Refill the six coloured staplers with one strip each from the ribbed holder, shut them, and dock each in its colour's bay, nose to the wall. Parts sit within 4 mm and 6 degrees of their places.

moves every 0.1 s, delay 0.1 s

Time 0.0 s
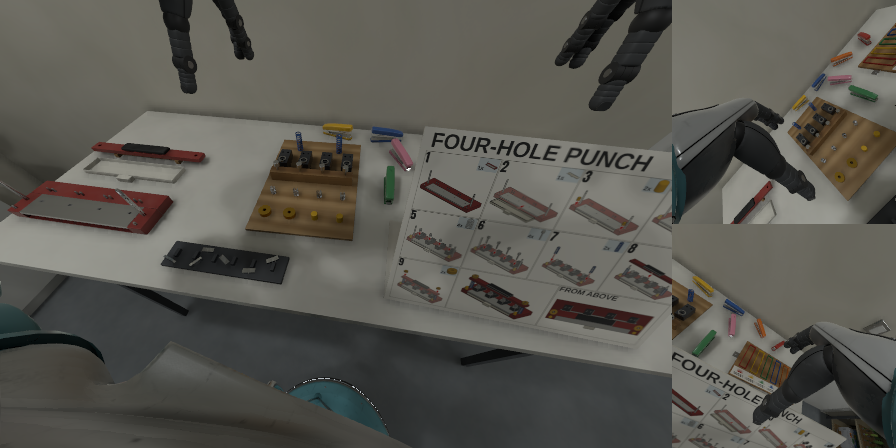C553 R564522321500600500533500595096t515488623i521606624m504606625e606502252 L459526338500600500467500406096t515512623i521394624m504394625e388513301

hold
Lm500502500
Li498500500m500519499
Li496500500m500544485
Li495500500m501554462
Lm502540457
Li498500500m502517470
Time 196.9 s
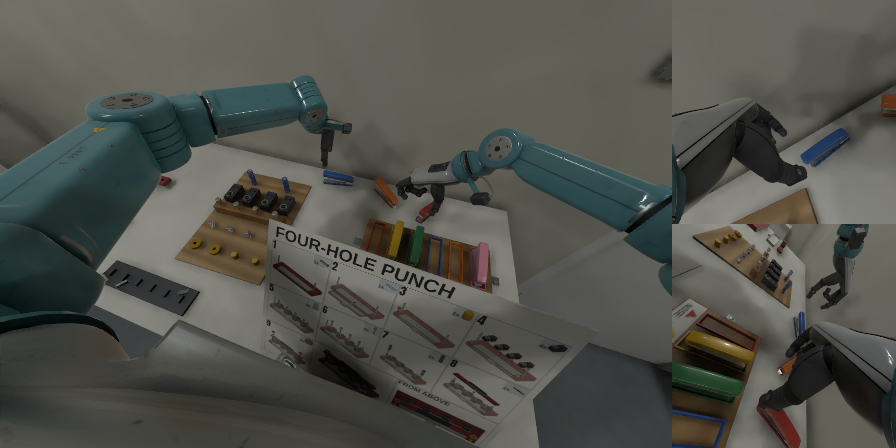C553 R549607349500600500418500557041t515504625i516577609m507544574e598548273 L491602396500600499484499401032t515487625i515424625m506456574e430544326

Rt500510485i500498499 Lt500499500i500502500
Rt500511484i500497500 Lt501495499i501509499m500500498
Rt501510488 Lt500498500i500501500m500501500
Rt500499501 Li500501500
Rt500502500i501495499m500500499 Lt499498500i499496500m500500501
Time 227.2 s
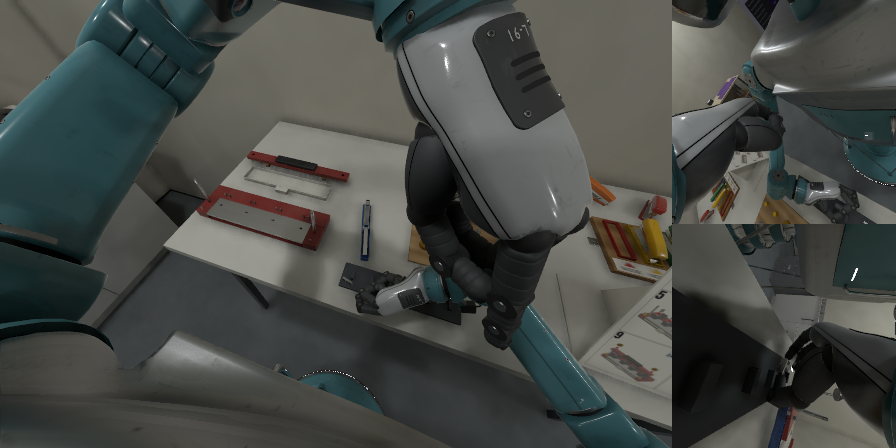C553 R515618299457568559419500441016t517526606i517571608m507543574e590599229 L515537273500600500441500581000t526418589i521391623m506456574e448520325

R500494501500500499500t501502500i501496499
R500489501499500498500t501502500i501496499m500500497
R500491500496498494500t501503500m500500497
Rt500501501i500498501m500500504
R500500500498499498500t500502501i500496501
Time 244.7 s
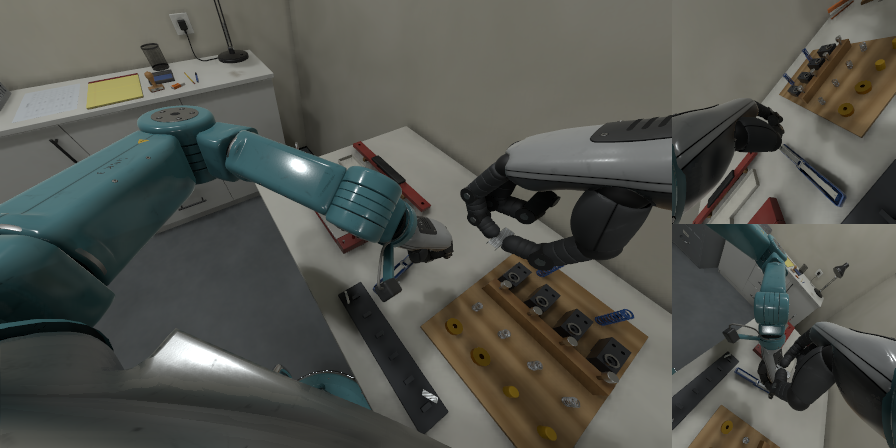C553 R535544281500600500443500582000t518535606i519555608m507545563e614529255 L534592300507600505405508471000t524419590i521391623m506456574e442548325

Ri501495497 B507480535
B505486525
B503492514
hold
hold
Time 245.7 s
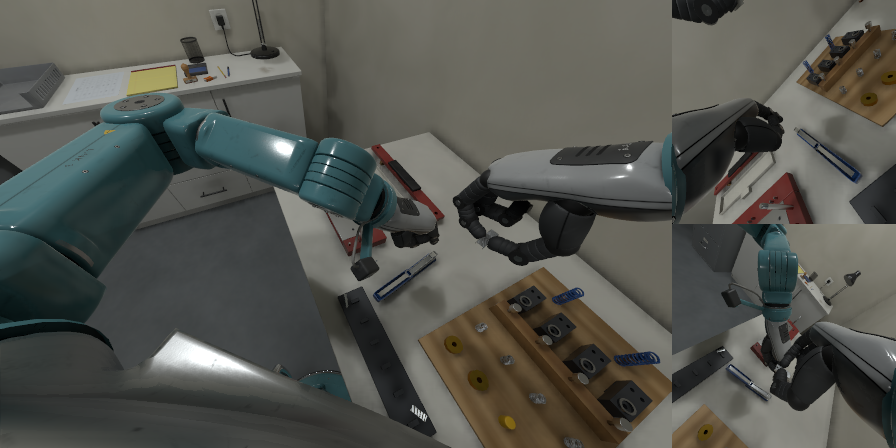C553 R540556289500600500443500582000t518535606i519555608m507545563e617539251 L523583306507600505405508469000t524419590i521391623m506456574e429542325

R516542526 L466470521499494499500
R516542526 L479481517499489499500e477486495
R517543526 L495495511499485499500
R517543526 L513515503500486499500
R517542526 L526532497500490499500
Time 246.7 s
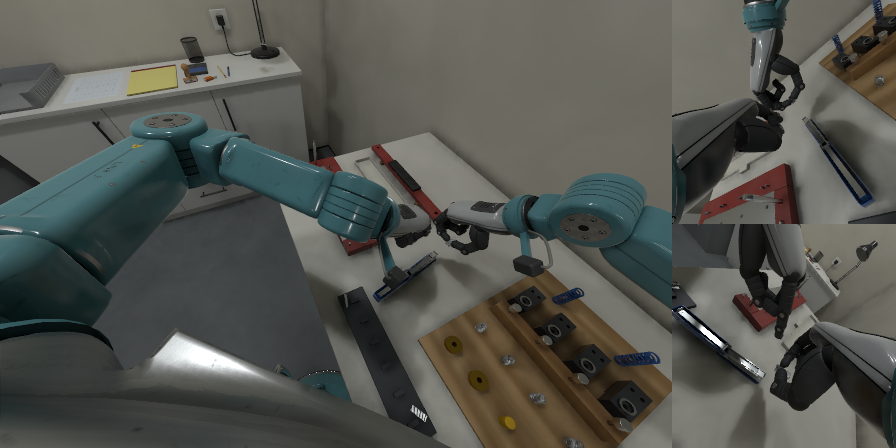C553 R558602317500600499443500582000t518535606i519555608m507545563e617563242 L533599309509599505417510444000t524419590i521391623m506456574e442552325

R508522515 L518524494
R505511509 L510513497
R502505504e499498502 L504506498500500499500
L502502499
hold
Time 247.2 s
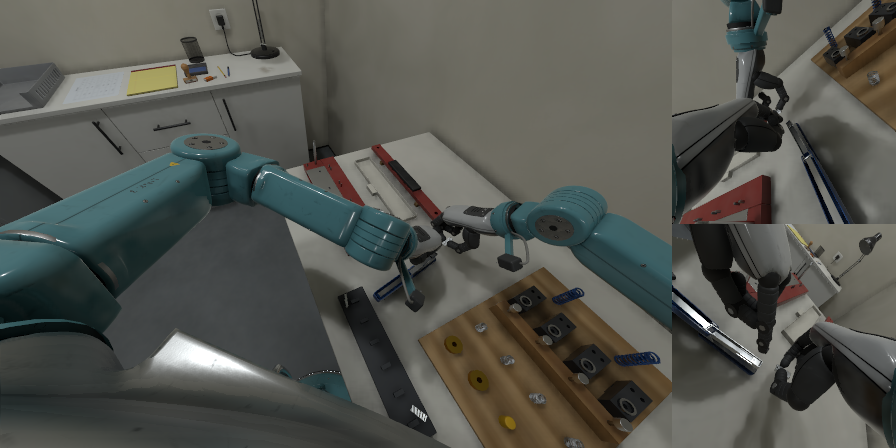C553 R560609321500600500444500583000t518535606i519555608m507545563e615564243 L538606307509599506418511444000t524419590i521391623m506456574e448557323

hold
hold
L502507502t502498498
L505515504500499500500
L505517504
L503515502t501498498
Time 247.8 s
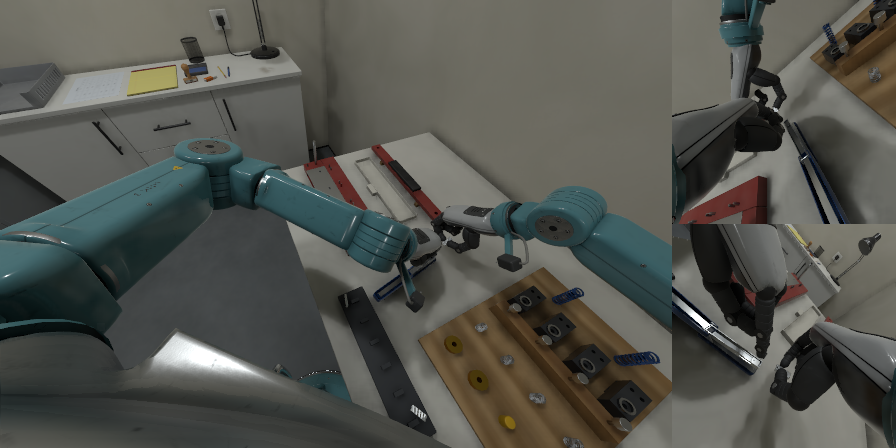C553 R560609321500600500444500583000t518535606i519555608m507545563e615564243 L540610308509599506418511443000t526418589i521391623m506456574e448560322

L501513500500500500500
L500511500
L498510499
L495508497i501503501
L492505495i501507502
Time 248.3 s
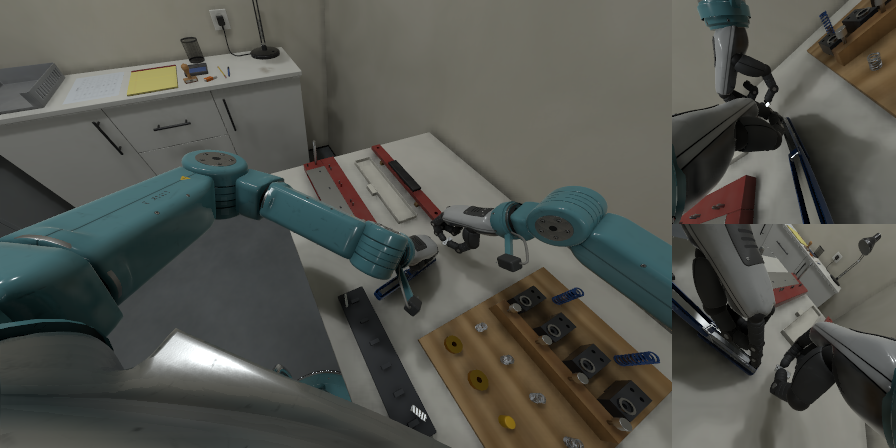C553 R560609321500600500444500583000t518535606i519555608m507545563e615564243 L540616308509599506418511443000t527417589i521389622m506456574e448564320

L491503494i501509504
L490503493e495499501
L489504493i500509503
L489504493
L489504493i499509503
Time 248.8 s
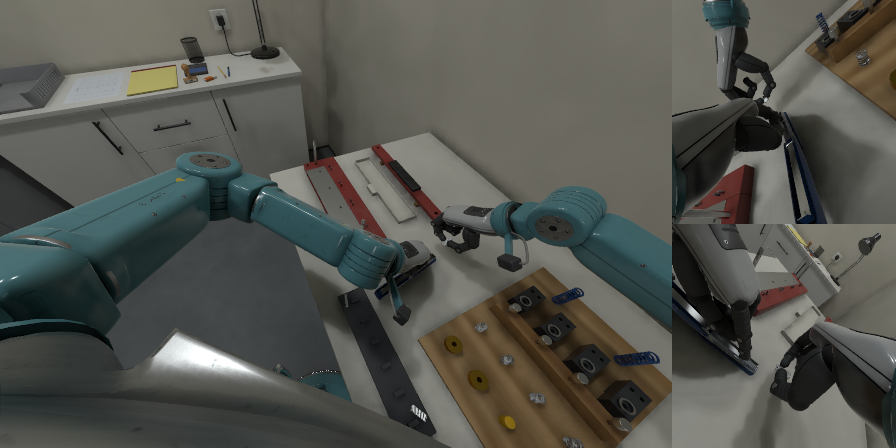C553 R560609321500600500444500583000t518535606i519555608m507545563e615565243 L535616305510599507419513443000t527417589i522391623m506456574e444564321

L489505493i499509503
L490505494
L493505496i499509503
hold
Li500509503
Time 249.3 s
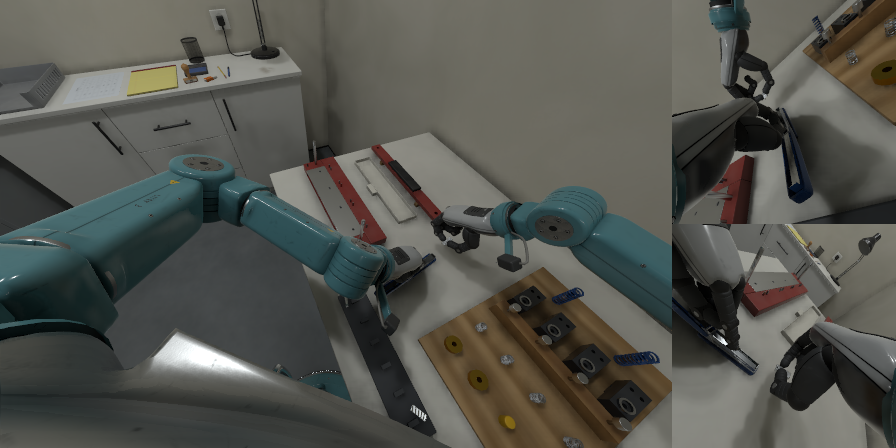C553 R560609321500600500444500583000t518535606i519555608m507545563e615565243 L532615302511599507419513443000t527417589i521391623m506456574e442565320

hold
R499501500 Li501509503
R494503496
R487506492499500501500 Li501509503
R482508489498499502500
R481509488498499502500
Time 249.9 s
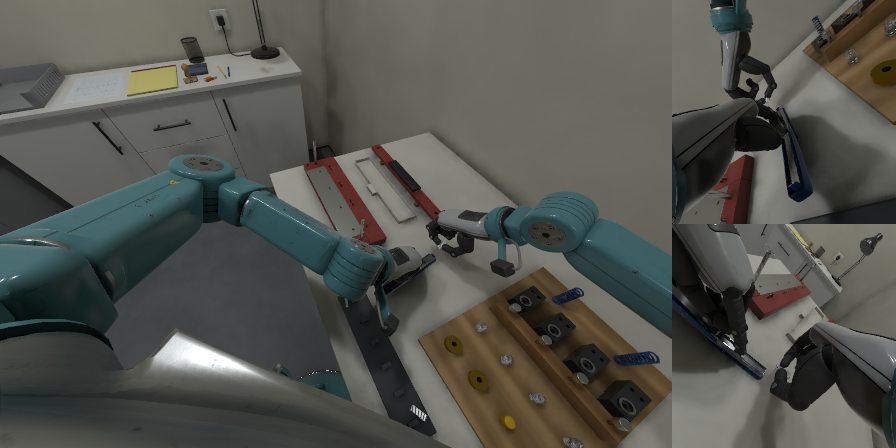C553 R555611318498600499443500582000t518535606i519555608m507545563e615566243 L532615302511599507419513443000t527417589i522391623m506456574e442565320

R485510490
R490511494499500501500t499504499 Li500509503
R495510497
R498508499 Li499509503
R500504500
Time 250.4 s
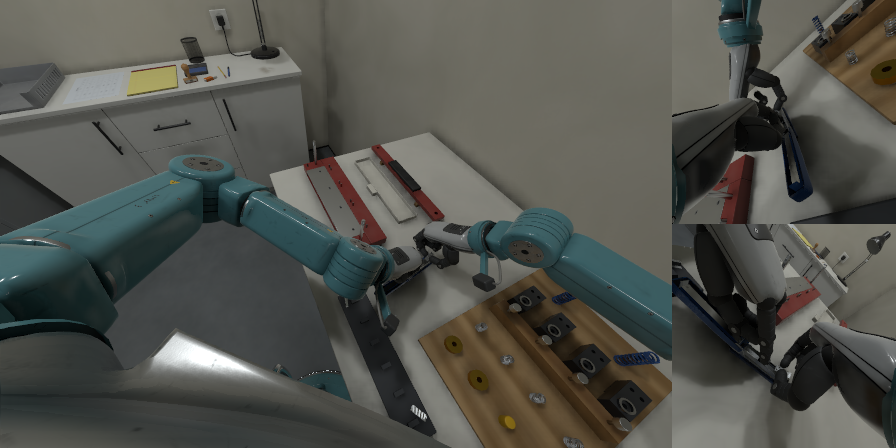C553 R550616315497600497443500582000t517534607i519554607m507545563e613570242 L532615302511599507419513443000t527417589i522391623m506456574e442565320

R501501499
Li499509503
R501501499
R501501499 Li500509503
R501501498
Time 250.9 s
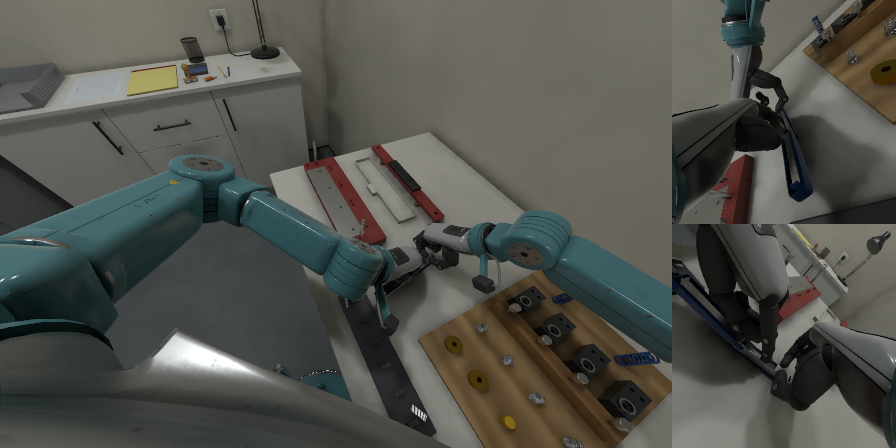C553 R551616315497600497443500582000t517534607i519554607m507545563e613570242 L532616302511599507419513443000t527417589i521391623m506456574e442565320

R501501499t501505497i501497499 Li501509503
R500501501
hold
hold
hold
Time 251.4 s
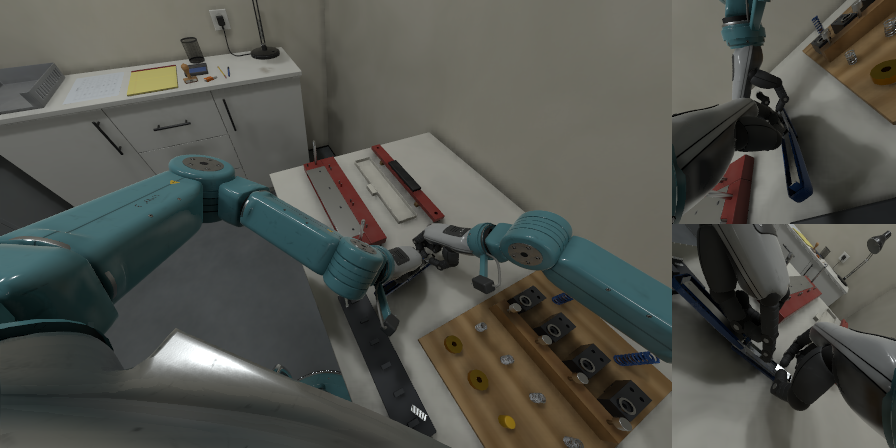C553 R551617315497600497443500582000t517534607i520554608m507545563e613570242 L532615302511599507419513443000t527417589i522391623m506456574e442565320

Rt500502499i500498499
R501501501t499500500i500499500
R501500501t500499500i500501500
R501499501t500498500i500502500 Li500509503
R502496502499500502500t500497500i500503500
R503493502497500504500t500493500i499510500m500499505 Li499509503
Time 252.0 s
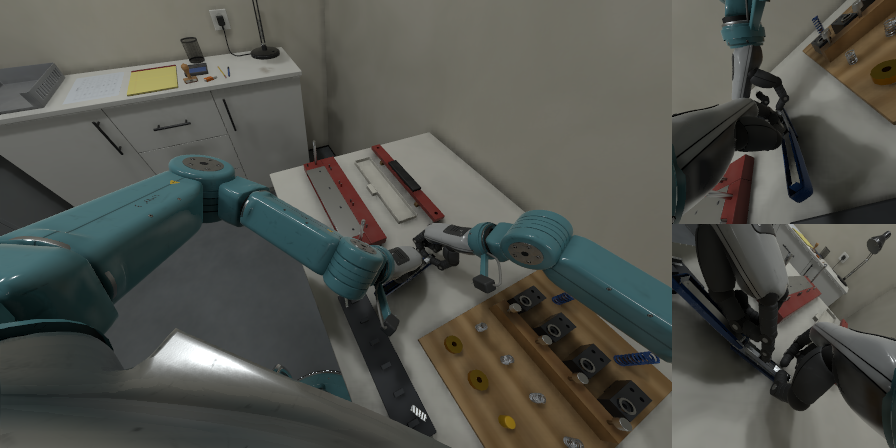C553 R551616315496600497443500582003t517532607i519556608m507545563e613569242 L532615302511599507419513443000t527417589i522391623m506456574e442565320

R505495503494500509500t500489500i498514500m500500506
R507499505491500513500i498514500m500500506 L499505500i499509503
R508501506489500515500m500500506 L501505502498500504500
R507501506489500516500m499499505 L504503504i500509503
R507502505489500516500i499501500 L504499505498500504500i500509503
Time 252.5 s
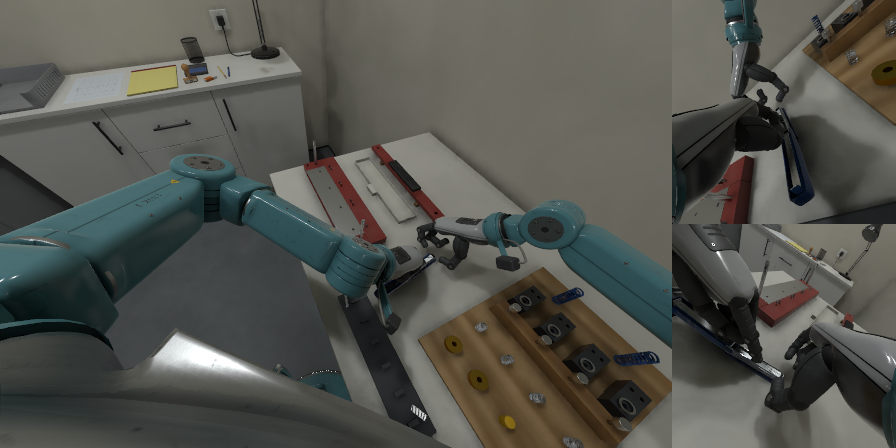C553 R554615317473594481443500582021t517521607i517572608m506543572e613569243 L533615303510599507418512443000t527417589i521391623m506456574e443564321

R507502505489500516500m500500502 L502492504498499504500i501509503
R507502505489501516500 L498481500i500509503e504485506
R507503505490501516500 L495472497499500502500i499509503e501481507
R504506503490500515500 L494471496i499503501e500482506
R500509500491500513500 L494477496i500497499
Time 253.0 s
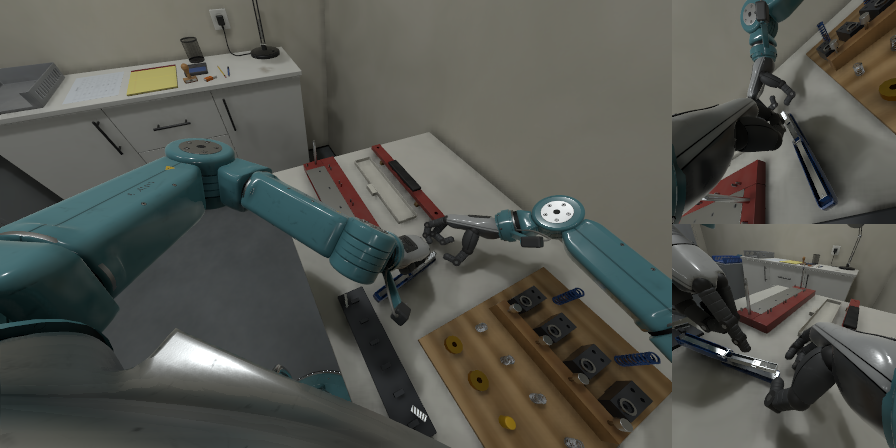C553 R556615318447577464443499582022t517521607i517572608m506543574e608573247 L531605302506600505418508443000t527419591i521396625m506456574e444557323

R495512496494500507500 L497488497i500496499
R491514494498500502500 L499496499i500497499
R493510495 Li500499500
R496505497500500500500
hold
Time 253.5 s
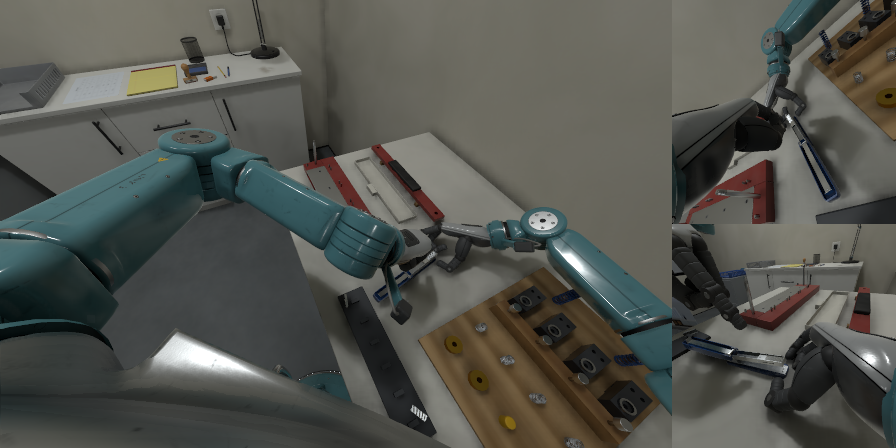C553 R553620316442571460443500582021t517521607i517572608m506543574e605577247 L530601302506600505418508443000t527418590i521391623m506456574e444555324

hold
R500501500
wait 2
Rt500505500i501495500 L499500499500504500500t493534527i494509502
L498500498501509500500t489560534i494514502
Ri501495500 L497501497501514500500i495512502
Ri500495500 L496501496501517500500t494533510i499510500
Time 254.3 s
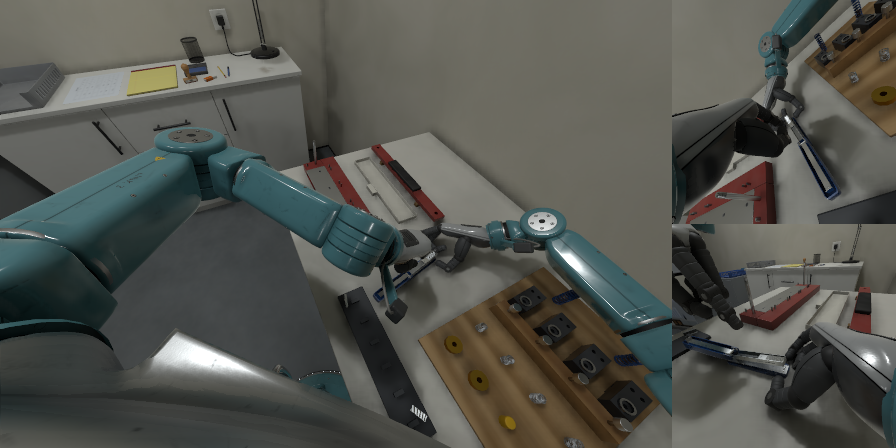C553 R553620316442571460443500582016t518525607i517568608m506543574e605577247 L530601301506600505413508451013t519458620i516403626m506456574e441554324

Rt499502500i500495500 L495501496502518500500t498516502i500510499
Ri500495500 L495501496502518500500t499507501i500510500e485489502
Rt500503499i501495500 L495501497502519500500t499504500i500510500
Rt500504500i501495500 L495501497502519500500t500498500i500512500
Rt500501499i500498499 L496501496501518500500t500499500i500511500
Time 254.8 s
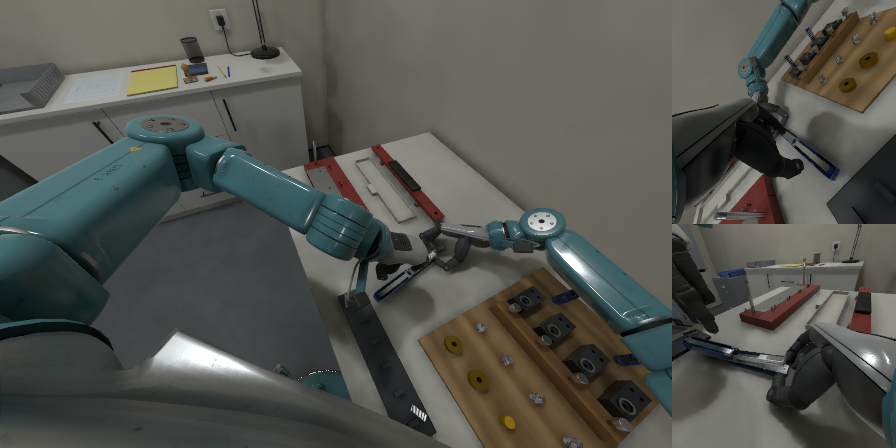C553 R553620316442571460443500582010t518528607i518562608m506543574e605577247 L527602299508599507402509483029t515482625i515419626m506456574e433549325

Rt500505498i501495497m500500497 L496501496501518500500t500498500i500505500
Rt500509496i501492495 L496500496502519500500t500498500i500502500
Rt500506498i501494497m500500497 L495501497502518500500t500491499i500508499m500500499
Rt500504498i501494497m500500497 L495501497502518500500t500498499i500503499m500500501
Rt500503498i501495497m500500497 L495501496503519501500t500501500i500499500m500500501e502480502
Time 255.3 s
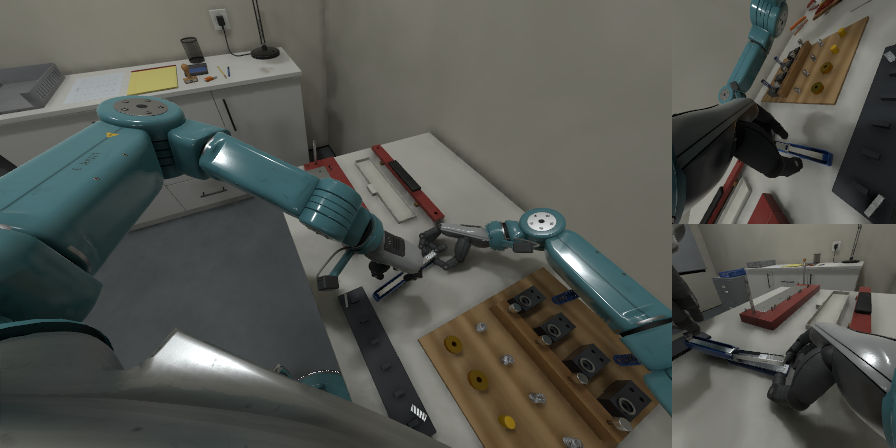C553 R553620316442571460443500582008t518529607i518562608m507544571e605577247 L525603297511599507402509518017t515475624i515430625m506457573e430543326

R500501500i501494497m500500497 L496501496503519501500i500497500e505479502
R500502500t500505497i501493496m500500497 L496500496502518501500e506482501
Rt500503498i501494497m500500497 L496500496502518501500t500501500e505485501
Rt499504497i501493496m500500497 L495501497503519501500e506490500
R500502500t500505497i502492496m500500497 L495501496503519500500e504495500
